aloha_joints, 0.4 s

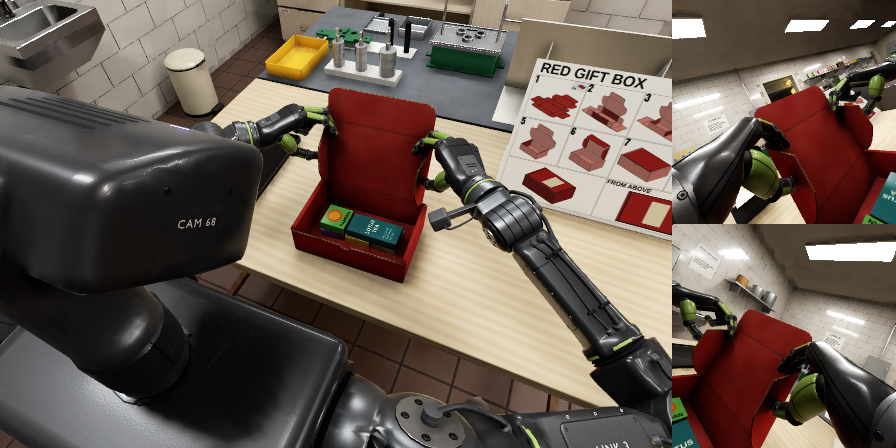R joints 52 57 -55 115 50 -19 35, 538 -105 1044, 44 58 -69, 63 36 69, 40, tips 13 20 124, 24 74 126, 6 74 125, -10 40 65, -21 39 58. L joints 34 41 -26 114 62 -37 8, 537 99 1043, 43 -58 -69, -62 37 -69, 39, tips 12 -20 124, 23 -75 125, 6 -73 125, -10 -41 64, -21 -39 58. Torso joints 406. Base. Camera -20 -199 1549, 57 29 -77, 40 -92 -5
[0.585, 0.718, -0.461, 1.996, 1.075, -0.645, 0.141, 0.41, 0.012, -0.020, 0.124, 0.023, -0.075, 0.125, 0.006, -0.073, 0.125, -0.010, -0.041, 0.064, -0.021, -0.039, 0.058, 0.912, 0.990, -0.956, 2.003, 0.872, -0.336, 0.606, 0.41, 0.013, 0.020, 0.124, 0.024, 0.074, 0.126, 0.006, 0.074, 0.125, -0.010, 0.040, 0.065, -0.021, 0.039, 0.058, 0.406, 0.000, 0.000, 0.000]

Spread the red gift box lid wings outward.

[0.667, 0.771, -0.506, 1.964, 1.241, -0.683, -0.001, 0.44, 0.015, -0.018, 0.125, 0.023, -0.076, 0.125, 0.006, -0.075, 0.125, -0.010, -0.040, 0.065, -0.021, -0.040, 0.058, 1.151, 1.050, -1.196, 1.955, 1.287, -0.262, 0.249, 0.29, 0.016, 0.029, 0.123, 0.024, 0.067, 0.125, 0.007, 0.067, 0.124, -0.010, 0.040, 0.064, -0.021, 0.039, 0.058, 0.405, 0.000, 0.000, 0.000]
